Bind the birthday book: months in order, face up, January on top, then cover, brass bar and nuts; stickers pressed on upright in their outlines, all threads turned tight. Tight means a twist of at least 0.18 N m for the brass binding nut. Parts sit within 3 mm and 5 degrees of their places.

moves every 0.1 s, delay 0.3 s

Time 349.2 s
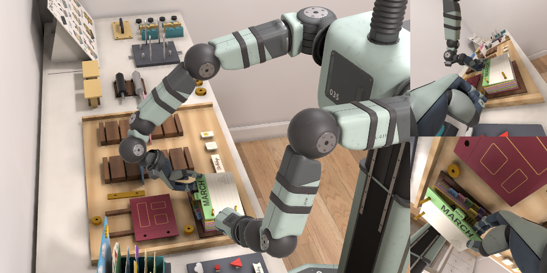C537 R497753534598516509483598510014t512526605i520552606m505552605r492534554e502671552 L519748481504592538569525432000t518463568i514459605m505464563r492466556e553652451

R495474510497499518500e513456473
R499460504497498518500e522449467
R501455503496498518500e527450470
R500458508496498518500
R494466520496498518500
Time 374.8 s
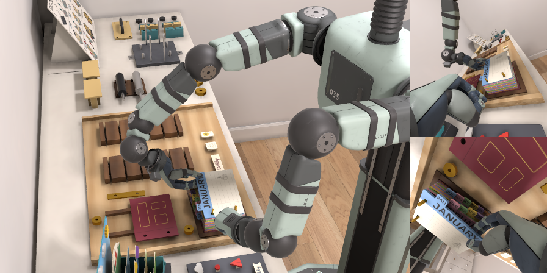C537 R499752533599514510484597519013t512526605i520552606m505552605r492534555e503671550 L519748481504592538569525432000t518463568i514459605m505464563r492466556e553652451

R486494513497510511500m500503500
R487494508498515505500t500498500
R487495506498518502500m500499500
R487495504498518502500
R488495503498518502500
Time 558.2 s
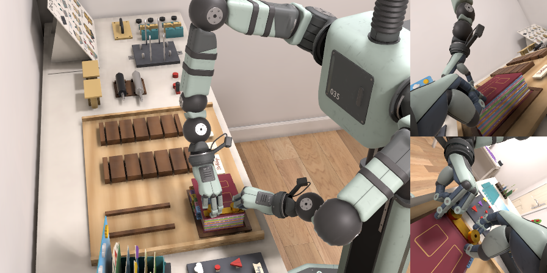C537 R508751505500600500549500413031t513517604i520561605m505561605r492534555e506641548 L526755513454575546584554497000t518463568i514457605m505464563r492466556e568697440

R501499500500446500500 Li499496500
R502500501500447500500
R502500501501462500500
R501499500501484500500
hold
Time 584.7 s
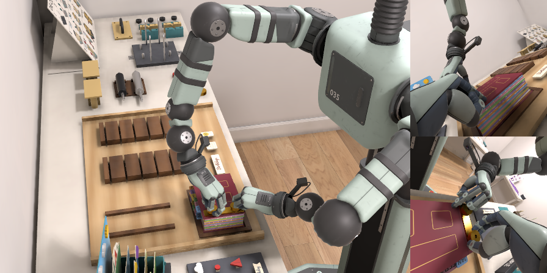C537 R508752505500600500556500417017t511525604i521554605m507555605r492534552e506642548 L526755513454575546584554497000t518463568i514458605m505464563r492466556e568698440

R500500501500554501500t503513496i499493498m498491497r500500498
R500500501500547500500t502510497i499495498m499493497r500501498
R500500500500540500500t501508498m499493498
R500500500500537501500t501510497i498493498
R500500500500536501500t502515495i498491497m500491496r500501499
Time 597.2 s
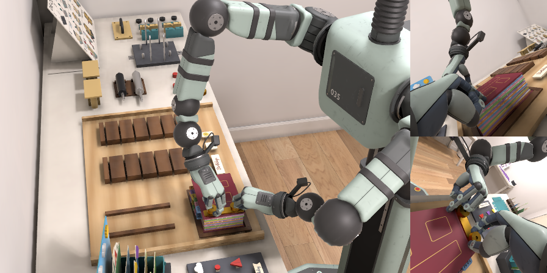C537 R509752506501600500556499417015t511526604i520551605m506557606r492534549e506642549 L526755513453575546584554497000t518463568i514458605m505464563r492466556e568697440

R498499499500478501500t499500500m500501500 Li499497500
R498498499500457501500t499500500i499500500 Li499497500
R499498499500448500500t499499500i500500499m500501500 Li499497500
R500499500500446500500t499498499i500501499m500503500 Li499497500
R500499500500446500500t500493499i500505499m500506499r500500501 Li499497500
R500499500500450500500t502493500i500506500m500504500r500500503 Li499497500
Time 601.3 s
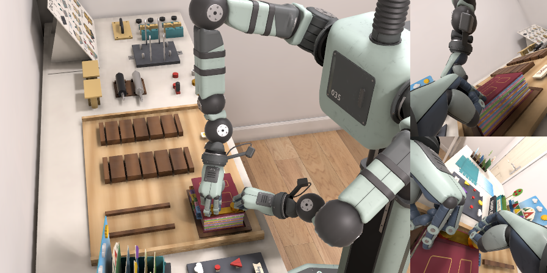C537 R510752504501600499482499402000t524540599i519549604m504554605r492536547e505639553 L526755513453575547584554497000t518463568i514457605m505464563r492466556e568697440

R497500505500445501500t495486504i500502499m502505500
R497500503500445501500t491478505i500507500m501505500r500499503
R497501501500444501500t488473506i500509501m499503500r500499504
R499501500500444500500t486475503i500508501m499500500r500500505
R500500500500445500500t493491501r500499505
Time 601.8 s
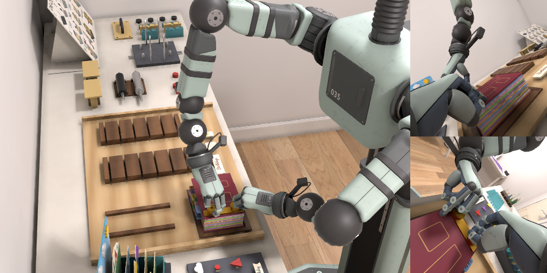C537 R509751506500600500560500420009t523535600i520553604m507560605r492536547e507642546 L526755513453575546584554497000t518463568i514458605m505464563r492466556e568697440

R501499500500446500500t499502500i500501501r500499504
R502498500500455500500r500499503 Li499497500
R502499500500475500500t502505500 Li499497500
Li499497500
R500500502
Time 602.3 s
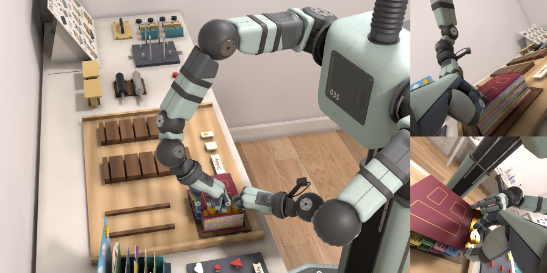C537 R508752506500600500600500508035t511514604i520562605m506561605r492534554e514650529 L526755513454575546584554497000t518463568i514458605m505464563r492466556e568697440

hold
Li499497500
hold
R502499501
hold
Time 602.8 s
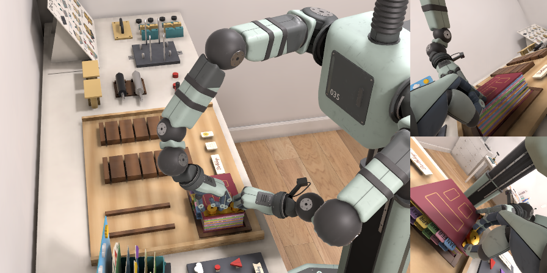C537 R508752506500600500598500521032t513517604i520561605m506561605r492534555e515651527 L526755513454575546584554497000t518463568i514458605m505464563r492466556e568697440

hold
R501500500i500498500m500499500 Li499497500
Rt500503500i500495500m500495500
R500500500500501500500t500507500i500494500
R500500501500504500500t500509500i500494500m500495500 Li499496500
R501500501500522500500t500504500i500495500m500495500
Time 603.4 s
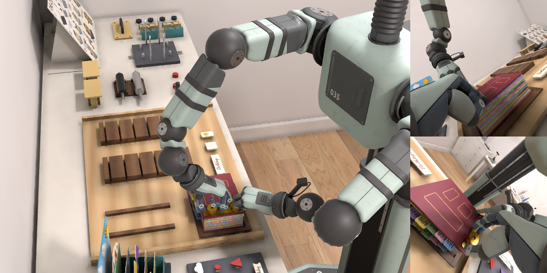C537 R508752505500600500598500521030t513517604i520560606m506560605r492534555e515651527 L526755513454575546584554497000t518463568i514458605m505464563r492466556e568697440

R501500501500542500500t500499500i500499500m500499500
R501501502500551500500t502513496i499493498m499493497r500500499
R501500502500552500500t504527489i498487495m499488494r500500497
R501499500500552500500t503527490i498487495m499486494e487486535
R500499499499548501500t505524491m499485494
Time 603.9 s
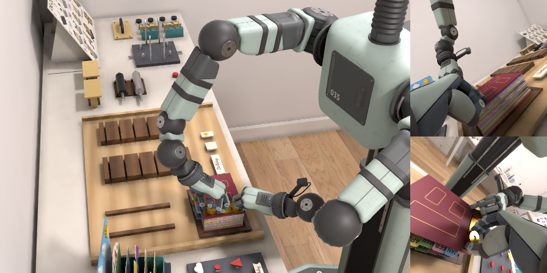C537 R509752506500600500595500469019t512523604i520554605m506556606r492534555e510647537 L526755513454575546584554497000t518463568i514457605m505464563r492466556e568697440

R499499499499530501500t509527489m499482492r500500498
Rt513529487i497489496m499481491r500500498
Rt515527488i498490496r500500498 Li500497500
Rt516525490i498492497m498482492r500500498 Li500498500
Rt513518494i498494498m499487495
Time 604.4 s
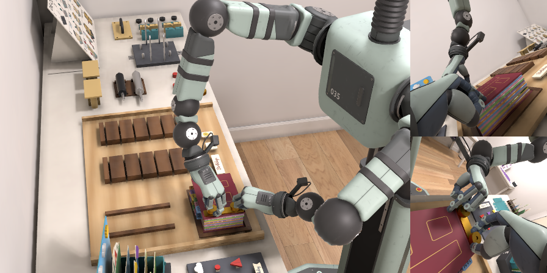C537 R509752506501600500556500417014t504526603i520549604m506557606r492534551e506642549 L526755513454575546584554497000t518463568i514457605m505464563r492466556e568697440

R498498498500501501500t504506499i499498500m500495499r500500501
R499498498500497501500t499500500i499500500m501500500 Li499497500
R499498498499478501500t499499500i499500500m500501500 Li499497500
R498498499499458501500i499501500 Li499497500
R498498499500448501500t500499499i499501499m500501499
R500499499500446501500t500497499i500502499m500502499
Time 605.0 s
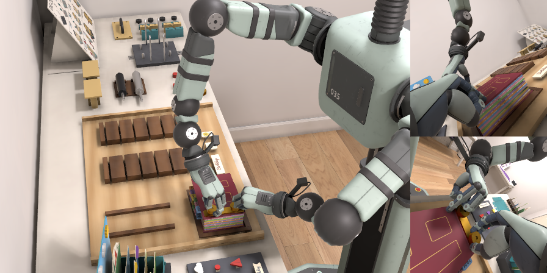C537 R509752506501600500561500420017t503525603i521550605m506558606r492534551e506643547 L526755513453575546584554497000t518463568i514458605m505464563r492466556e568697440

R500499499500445500500t503493500i500506499m500505499r500500501 Li499497500
R500499500500449500500t506494501i499508500m500504500r500500503
R501499500500469500500t507496502i499509500m499501500r500500503
R502499500500489500500t506499501i499504500r500500503
Rt504500501i500500501
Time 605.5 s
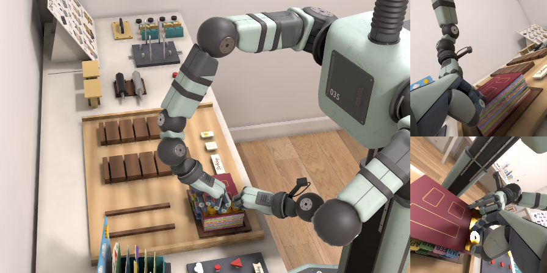C537 R508752505500600500600500503026t505520603i521556604m506562605r492534552e514650529 L526755513454575546584554497000t518463568i514458605m505464563r492466556e568697440

Rm500499500
Rt501501501i500500501m500498500r500500501
R500500501t501505500i500497500m500495500
Ri500494500m500495500
Rt500506500m500495500
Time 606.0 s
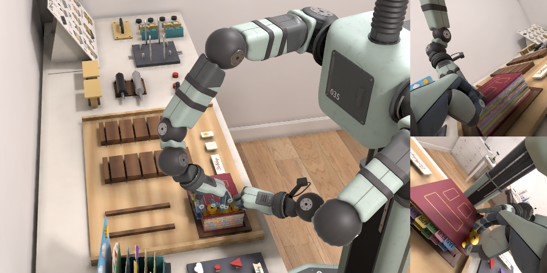C537 R508752505500600499598500521031t512518604i520561605m505562605r492534555e515651527 L526755513454575546584554497000t518463568i514458605m505464563r492466556e568697440

R501499501500504500500i500495500m500495500
R501500502500523500500t500502500i500495500m500500499
R501501502500542500500t501511497i499495498m500495498r500500499
R500501502500551500500t503523491i498490496m500490495r500500497
R500500501500552500500t504527489i498489496m499487495
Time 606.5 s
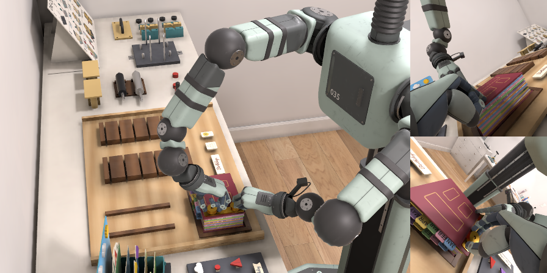C537 R508752505500600500600500507021t512522605i520555606m505556606r492534556e513650530 L526755513454575547584554497000t518463568i514457605m505464563r492466556e568697440

R501499500500551500500t504524490m499486494
R500499498499549501500t507526488i498489496m499483493r500500498e491488531
R499499498499531501500t511529486i498489496m499480491r500500498
Rt515529486i498491497m498479491r500500498
R497499497500502501500t517527487i499494497m496480491r500500498
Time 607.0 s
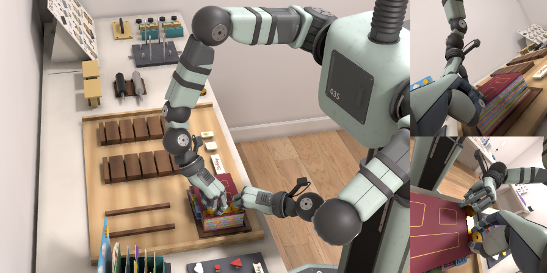C537 R509752507501600501571500429015t505527603i519550604m506558605r492534553e506643547 L526755513453575546584554497000t518463568i514457605m505464563r492466556e568697440

Rt509524489i499493497m495478491r500500498
Rt502518492i499494498r500500498
Rt496508497i499493498m500487495r500501498
R493500502t494504499i499493498m504491497
Rt495502500i499494498m504493497
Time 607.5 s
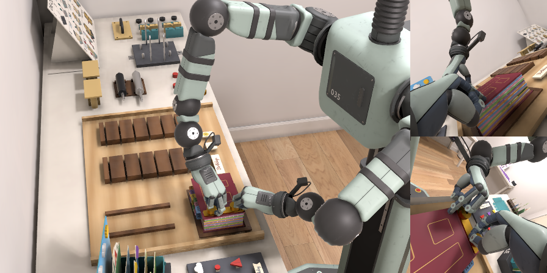C537 R510752506501600500556499417000t521541598i519548603m502553604r492534550e506642549 L526755513453575546584554497000t518463568i514456606m505464563r492466556e568697440

Rt493492503i500501500m501498499r500499502
Rt491479506i501510501m501507500r500499505 Li500499499
Rt491474506i501513501m501510501 Li500499499
Rt489470506m501510501r500500505 Li500500499
Rt487467505
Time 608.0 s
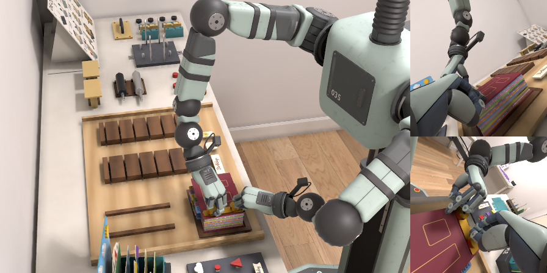C537 R510752505501600500556499417000t522542598i519551605m505553604r492534550e506642549 L526755513453575547584554497000t518463568i514456606m505464563r492466556e568697440

Rt486466504m500502500
Rt486473500r500500501
Rt499499500
Rt503509501 Li499496500
Rt505513501
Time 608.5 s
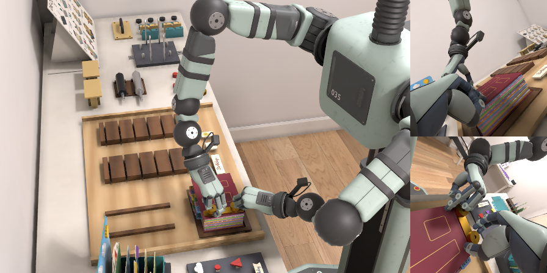C537 R508752506500600500556500417041t510509604i520562605m506563605r492534555e506642549 L526755513454575547584554497000t518463568i514459605m505464563r492466556e568697440

Li499496500
Li499496500
Rt501502500
R501495500
R501485500 Li499496500
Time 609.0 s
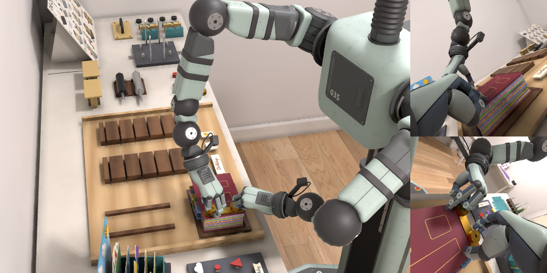C537 R508752506500600500556500417034t512515605i520562605m506563605r492534555e506642549 L526755513453575546584554497000t518463568i514459605m505464563r492466556e568698440

R501478505500501500500 L501496500i499496500
R500477514500503500500 L501487498i499495500e505495490
R500481525500506500500 L502480492i499497500e508489481
R501486535500508500500 L505479480500501500500i500501500e508480475
R501490539500508500500 L504483472499504499500
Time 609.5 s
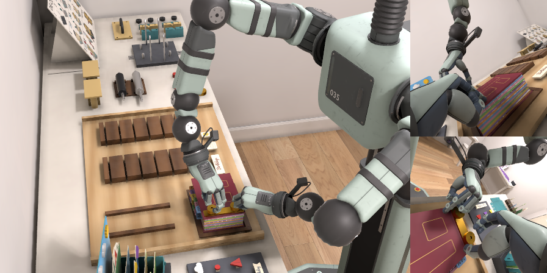C537 R508746507500600500555500417033t512516605i520562605m506563605r492534555e507634552 L526754513454576546584554497000t518463568i514458605m505464563r492466556e569697438

R500492533500507500500 L500490471496509497500i500501500
R500495522500505500500 L495495474495514496500
R501498510 L493499478494515495500
L493501481494515495500
L493501483494515495500
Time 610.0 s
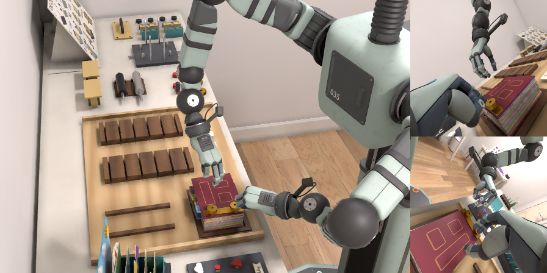C537 R508739524500600500544500410033t512516605i520562605m506563605r492534555e508627565 L527746501460579547585551487000t518463568i514459605m505464563r492466556e570677426

L493501483494515494500
L493501483494515495500
L493501483494515495500
L493501484493515495500
L493500484493515495500
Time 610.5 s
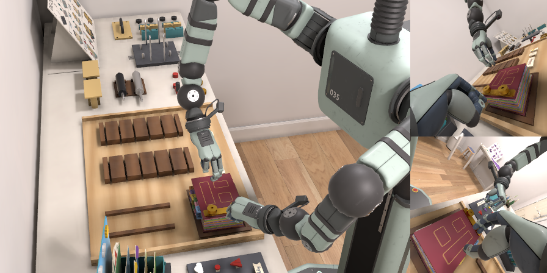C537 R508739526500600500543500410033t512516605i520562605m506563605r492534555e508627565 L522747490484587546581538455000t518463568i514460605m505464563r492466556e567659426

L493500485494514495500
L495501488496511496500
L499500495
hold
L501499500
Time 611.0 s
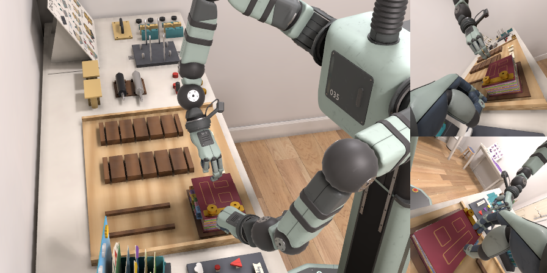C537 R508739526500600500543500410033t512516605i520562605m506563605r492534555e508627565 L519748482502592538570526434000t518463568i514460605m505464563r492466556e564653431

hold
hold
Rt500499500i500501500m500499500
Rt500494501i499507502m499492496
Rt500485501i496517501m499482484
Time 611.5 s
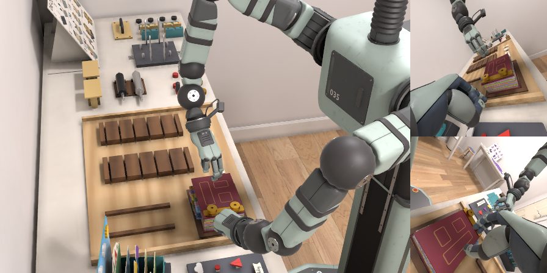C537 R508739526500600500543500410034t512516605i520562605m506562605r492534555e508627565 L519748481504593538569525432000t518463568i514460605m505464563r492466556e564653431

Rt500478499i494521499m499476468
Rt500478498i494520497m500482463
Rm501491476
Rm501498490
Rm500500495
hold
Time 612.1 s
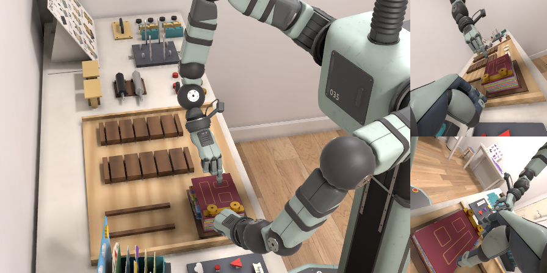C537 R508739526500600500543500410059t512491604i513589604m505536566r492534555e508627565 L519748481504593538569525432000t518463568i514460605m505464563r492466556e564653431

R500500507t500507501i499497501m500500497
R500500521500501500500t500510499i499494502
R500501535500503500500t500513494i499491499
R500502546500504500500t500512488i500489494
R500502553500504500500t500511488i500489489
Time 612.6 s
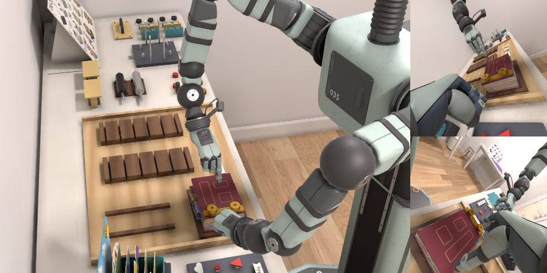C537 R507739531500600500542500409051t512497604i512585605m505536562r492534555e508627568 L519748480504592538569525432000t518463568i514460605m505464563r492466556e564653431

R500502555500504500500t501510491i501491487
R500502554500504500500t501506496i501491491
R500502554501504500500i501491496
R499502553501504500500t500503500i500496499
R499502554500504500500
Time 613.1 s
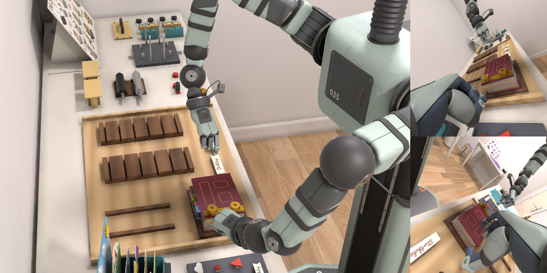C537 R507741560500600499534499406027t513513591i513568592m505536562r492534555e509627585 L519748481504593538569525432000t518463568i514460605m505464563r492466556e564653431

R500502554500504500500t500506499i501496499m500500499
R500502554501505500500t500499500i500499500m500501500
R500504550501504500500t500501500m500501500
R501509546500504500500t500505499i501493498m500500499r500500499
R501515537500504500500t500499500i500500501m500499500r500500501
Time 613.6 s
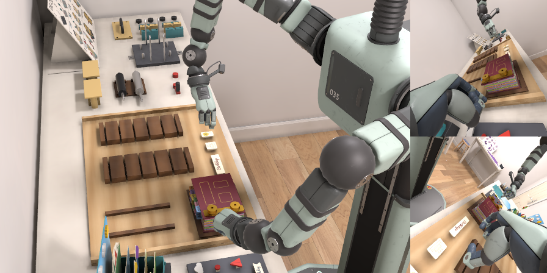C537 R505742587500600500527500404020t513517590i514562591m505537562r492534555e513630601 L519748481504593538569525432000t518463568i514460605m505464563r492466556e564653431

R501522523t500501500i500498500r500500501
R501527511501501500500t500497500i499504501m500500501r500500501
R500527503t500499500
R501521500500501501500
R502510500500501501500
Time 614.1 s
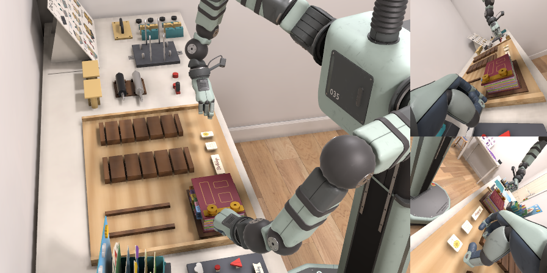C537 R505754604501600500522500402020t513517590i514561591m505536562r492534556e515642613 L519748481504593538569525432000t518463568i514460605m505464563r492466556e564653431

hold
hold
hold
hold
R501499499
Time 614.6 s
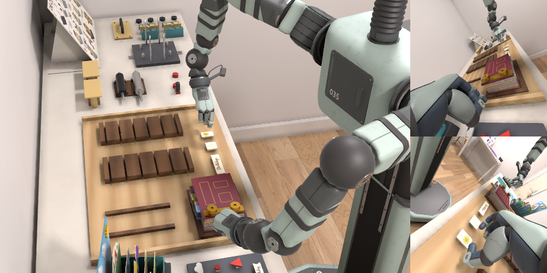C537 R505758604500600500521500402021t513516590i514563591m505537562r492534556e514647615 L519748481504593538569525432000t518463568i514460605m505464563r492466556e564653431

R501499498
R501499498
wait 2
R502508499
R503518498499500499500
R503521499
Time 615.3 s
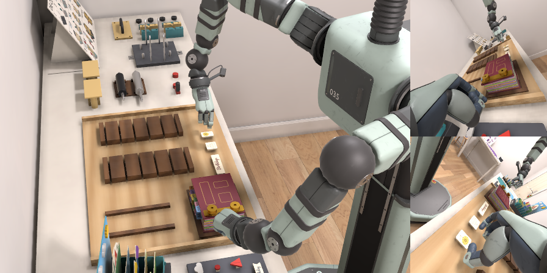C537 R505758603500600500521500402021t513516590i514563591m505537562r492534556e514646614 L519748481504593538569525432000t518463568i514460605m505464563r492466556e564653431

R501517499e502516506
R501513499e502513505
R502508499e501510503
R502504500
hold
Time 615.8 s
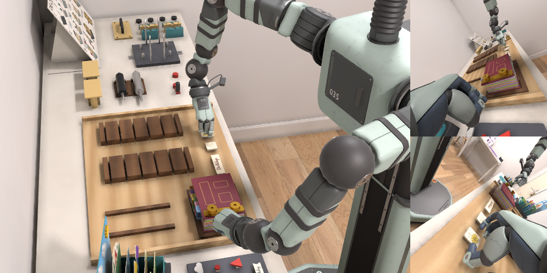C537 R505768603501600499521498402021t513516590i514563591m505537562r492534556e515655617 L519748481504593538569525432000t518463568i514460605m505464563r492466556e564653431

hold
Rt500501500i500498500
Rt501505500i501495500
hold
Ri501495500
Ri500495500
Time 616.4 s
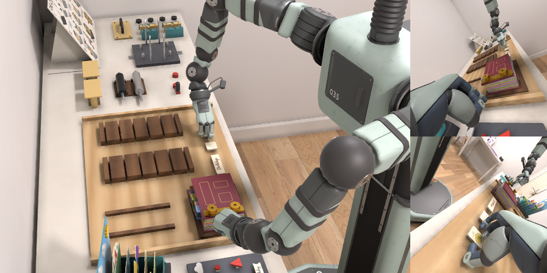C537 R505769603501600499521499402019t513517590i514561591m505537562r492534556e515656618 L519748481504593538569525432000t518463568i514460605m505464563r492466556e564653431

Rt500501500i500495500
Rt500502500i500495500
Rt500503500i500501500
R501499500t501504500i500501500
Rt500502500
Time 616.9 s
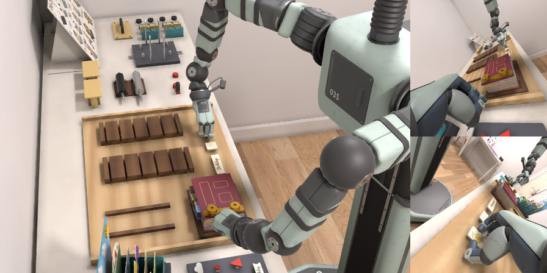C537 R505769603501600499521499402011t514522590i514555592m505537562r492534556e515656618 L519748481504593538569525432000t518463568i514460605m505464563r492466556e564653431

Rt500501499i500496499m500500499r500500499
Rt500502498i501494498m500500497r500500497
Rt500502499
Rt500503499m500500497
Rm500500497r500500498
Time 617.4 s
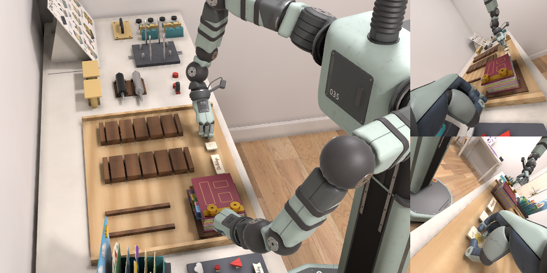C537 R505769603501600499521499402010t514523590i514555592m505537561r492534554e515656618 L519748481504593538569525432000t518463568i514460605m505464563r492466556e564653431

Rr500500498
Rm500500497r500500498
Rr500500498
R501495500
R501492500m500501498r500501498
R501490499
